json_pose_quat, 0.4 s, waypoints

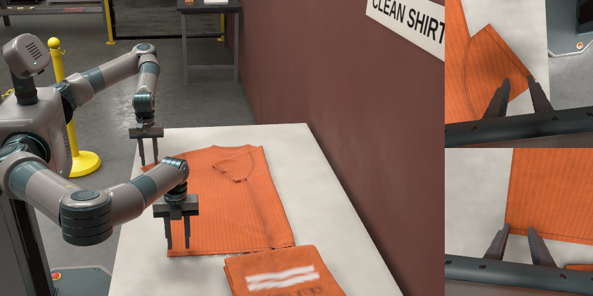R 507 -290 835, 0 0 -100, 100 0 0, 40. L 388 211 834, 0 0 -100, -100 -1 0, 38. Base. Camera 564 -1336 1733, 6 87 -48, 100 -8 -1
{"right": {"position": [0.507, -0.290, 0.835], "rotation": [0.001, 0.706, 0.708, -0.001], "gripper": 0.040}, "left": {"position": [0.388, 0.211, 0.834], "rotation": [0.002, -0.709, 0.705, 0.000], "gripper": 0.038}, "base": [0.000, 0.000, 0.000]}

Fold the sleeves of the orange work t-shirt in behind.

{"right": {"position": [0.505, -0.289, 0.820], "rotation": [0.000, 0.706, 0.708, -0.002], "gripper": 0.037}, "left": {"position": [0.386, 0.211, 0.820], "rotation": [0.001, -0.709, 0.705, -0.001]}}
